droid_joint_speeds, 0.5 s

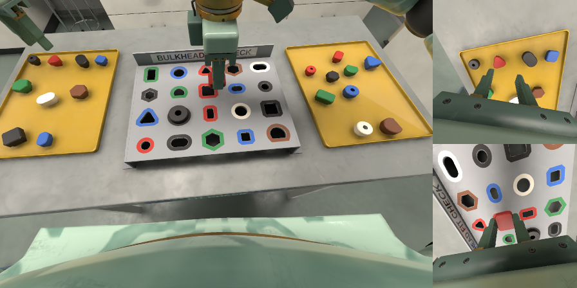R joints 109 16 -80 103 -127 124 134, 459 -15 98, 0 1 -100, -100 -2 0, 31. L joints 108 52 -83 68 133 -125 38, 605 421 82, -1 0 -100, -37 -93 1, 44. Torso joints 200. Base. Head -2 66. Camera 190 -2 358, 41 -2 -91, -4 -100 0

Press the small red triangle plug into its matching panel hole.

[-0.03, -0.11, -0.04, -0.07, -0.03, -0.05, -0.02, 1.00, -0.09, -0.01, 0.02, -0.09, -0.12, 0.11, -0.06, 0.60, 0.000, 0.000, 0.000, 0.000, 0.00, 0.00]
